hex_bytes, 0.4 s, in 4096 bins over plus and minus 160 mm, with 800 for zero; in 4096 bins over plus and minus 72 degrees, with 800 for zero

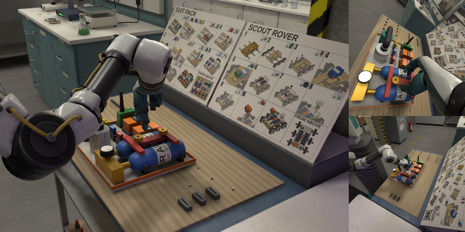R -82 418 882, 0 100 0, -21 0 98, 33, tips 15 23 125, 24 71 125, 7 71 125, -10 40 66, -22 40 59. Base. Camera 535, 0 42 91, 100 0 0

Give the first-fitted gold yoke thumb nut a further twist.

89B7CF8478017F64FFA85800800800800800800800800800800800800800800800800800800
